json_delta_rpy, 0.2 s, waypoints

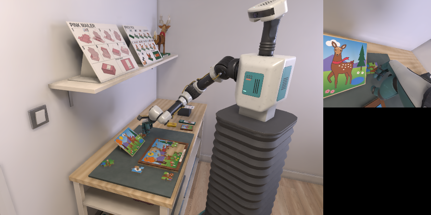R 234 -604 72, 0 -1 -100, -21 -98 1, 21, tips 15 28 124, 24 65 126, 6 65 125, -10 41 66, -21 39 60. Base. Camera 971 403 742, -61 -71 -36, -76 65 1

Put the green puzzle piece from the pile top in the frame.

{"arm": {"position": {"x": -7.8, "y": -75.2, "z": -4.6}, "rotation": {"roll": 0.4, "pitch": 0.0, "yaw": -31.1}, "thumb": {"thumb_x": 0.0, "thumb_y": -0.3, "thumb_z": -0.2}, "index": {"index_x": 0.0, "index_y": -0.1, "index_z": 0.0}, "middle": {"middle_x": 0.0, "middle_y": -0.1, "middle_z": 0.0}, "ring": {"ring_x": 0.0, "ring_y": 0.0, "ring_z": -0.2}, "little": {"little_x": 0.3, "little_y": -0.1, "little_z": -0.5}}, "base": {"forward": 0.2, "left": 0.2, "turn_left": 0.1}}
